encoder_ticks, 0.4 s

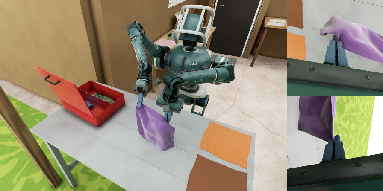R joints 144 16 -140 103 87 -25 -21, 579 -51 267, 71 28 -64, 60 24 77, 2. L joints 117 11 -111 48 121 -96 35, 584 115 267, 0 -2 -100, 1 -100 2, 3. Torso joints 359. Base. Camera 1115 338 833, -66 -45 -60, -55 84 -2
3686,2234,452,3215,3039,1761,1813,2,3383,2174,783,2597,3420,953,2442,3,359,0,0,2048

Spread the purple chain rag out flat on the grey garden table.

3615,2328,531,3326,2840,1658,1935,0,3391,2254,772,2816,3410,1039,2554,3,359,0,0,2048
